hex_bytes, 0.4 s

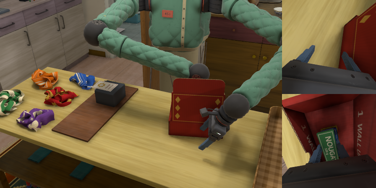R 211 778 1074, 0 100 0, -16 0 -99, 46. L 212 763 905, -46 85 24, 21 -16 96, 90. Base. Camera 825, -2 52 85, 100 4 0

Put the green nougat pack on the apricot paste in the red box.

7FE8008047FD8148007647FD8027FD8008008002EE800800800
